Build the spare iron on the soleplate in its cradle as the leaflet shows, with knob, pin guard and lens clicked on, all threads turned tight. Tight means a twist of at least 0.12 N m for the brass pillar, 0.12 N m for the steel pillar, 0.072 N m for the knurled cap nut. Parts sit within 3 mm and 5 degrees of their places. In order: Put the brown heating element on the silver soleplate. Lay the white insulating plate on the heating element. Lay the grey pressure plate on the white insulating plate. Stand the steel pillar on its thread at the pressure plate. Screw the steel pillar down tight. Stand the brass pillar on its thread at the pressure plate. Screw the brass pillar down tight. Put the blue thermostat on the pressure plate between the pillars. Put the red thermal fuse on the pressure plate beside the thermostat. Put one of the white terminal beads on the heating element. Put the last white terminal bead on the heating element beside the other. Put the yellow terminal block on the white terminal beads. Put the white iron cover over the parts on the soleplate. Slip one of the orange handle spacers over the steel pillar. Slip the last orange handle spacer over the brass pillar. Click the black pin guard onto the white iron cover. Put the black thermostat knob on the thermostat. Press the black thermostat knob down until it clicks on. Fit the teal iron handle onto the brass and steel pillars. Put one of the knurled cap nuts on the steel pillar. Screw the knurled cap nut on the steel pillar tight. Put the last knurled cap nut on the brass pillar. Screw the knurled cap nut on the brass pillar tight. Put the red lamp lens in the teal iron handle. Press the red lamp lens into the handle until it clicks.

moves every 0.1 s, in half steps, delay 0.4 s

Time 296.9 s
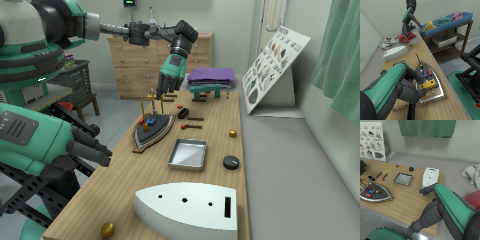C529 R451553324495580560596520481096t515491624i524602626m507603625r490540566l479539560e345517290 L481563409467594503512501599003t519466624i519441626m506455563r490457555l478458551e454525498

L500502500t502481494i501521491
L500504500
L500506500
L500506500
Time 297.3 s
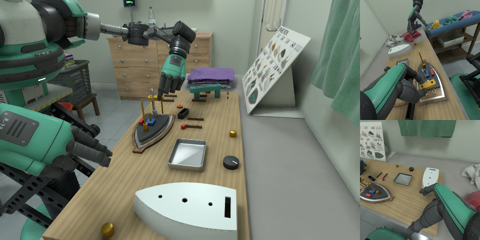C529 R451553324495580560596520481096t515491624i524602626m507603625r490540566l479539560e345517290 L481564409467594500504502600003t519466624i519441626m506455563r490457555l478458551e453526501

L500506500
L500508500
L500510500
hold
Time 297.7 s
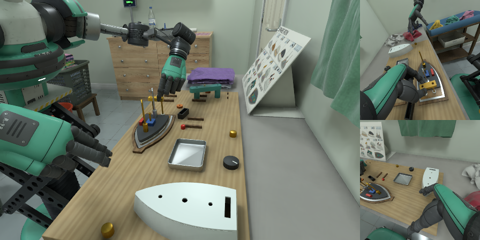C529 R451553324495580560596520481096t515491624i523602626m507603625r490540566l479539560e345517290 L481565409466594499503502600003t518466624i522441626m506455563r490457555l478458551e452526501

hold
L498502502
L500494502t503481493
L502494500500504500500
L502496498500506500500
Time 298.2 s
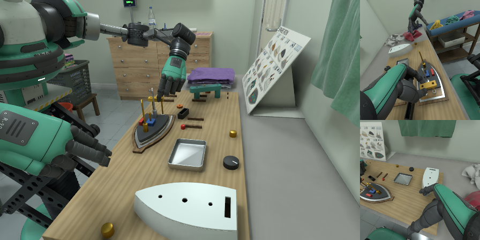C529 R451553324495580560596520481096t515491624i523602626m507603625r490540566l479539560e345517290 L481565409466594499503502600003t519466624i522442626m506455563r490457555l478458551e452526501

L502498498500508500500
L502498500502508500500t504480492i498521490
L502500500
L500502500
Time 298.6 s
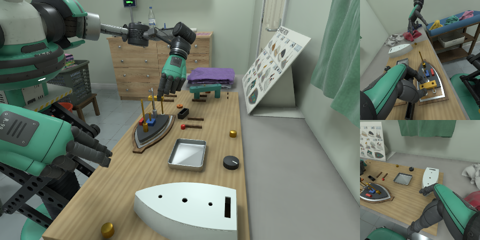C529 R451553324495580560596520481096t515491624i523602626m507603625r490540566l479539560e345517290 L482564409466594500504502600003t518466624i522442626m506455563r490457555l478458551e453526501

L500504500t504480493i500520492
L500506500
L500506500
L500506500t500480493
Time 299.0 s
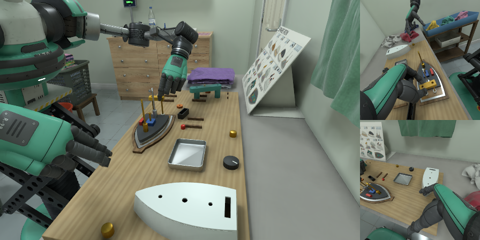C529 R451553324495580560596520481096t515491624i524602626m507603625r490540566l479539560e345517290 L482564409466594502509501600004t519467624i520442626m506455563r490457555l478458551e454526499

L498506500
L498506500
hold
L498504500
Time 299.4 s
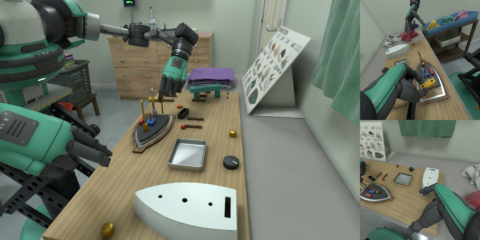C529 R451553324495580560596520481096t515491624i523602626m507603625r490540566l479539560e345517290 L482565409466594502509501600003t522466624i519441626m506455563r490457555l478458551e454527499

hold
hold
L498498500
L498494500
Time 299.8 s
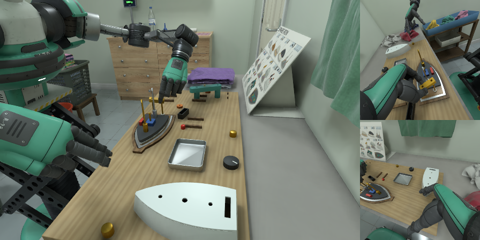C529 R451553324495580560596520481096t515491624i523602626m507603625r490540566l479539560e345517290 L482566409466594502509501600003t521466624i519441626m506455563r490457555l478458551e454527498

L500492500
L500492500
Lt499481493i500520491
hold
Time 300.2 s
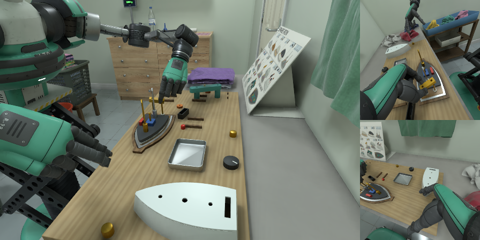C529 R451553324495580560596520481096t515491624i524602626m507603625r490540566l479539560e345517290 L482566409466594502509501600003t521466624i519441626m506455563r490457555l478458551e454527498

hold
L500498500498506498500e502494500
L500498500496510499500
L500498500496512499500
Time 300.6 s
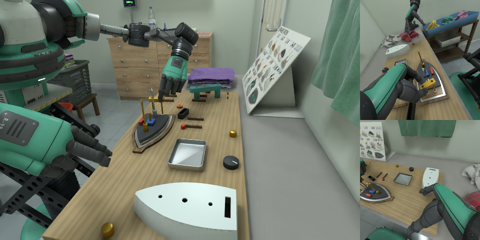C529 R451553324495580560596520481096t515491624i524602626m507603625r490540566l479539560e345517290 L482565409466594502509501600003t521466624i519441626m506455563r490457555l478458551e454527498

L498498500498512498500
L498498500498512498500t498481493i503519492
L498496498495512497500
L498498498495514497500
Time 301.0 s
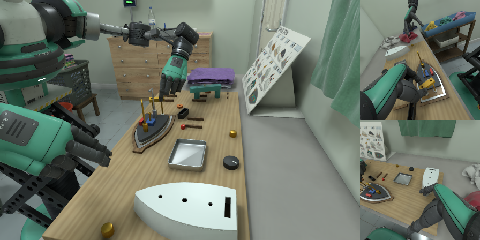C529 R451553324495580560596520481096t515491624i523602626m507603625r490540566l479539560e345517290 L482564409467594502513503599003t520466624i516442625m506455563r490457555l478458551e454526498

L500498500496512499500
L500498500498512498500
L498498500498512498500
hold
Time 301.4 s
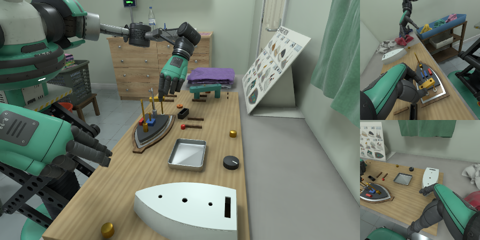C529 R451553324495580560596520481096t515491624i524602626m507603625r490540566l479539560e345517290 L482564409469595502522505598003t519466624i516441625m506455563r490457555l478458551e455526497

L500502500t498481493i504520492
L500504500
L500506500
L500506500
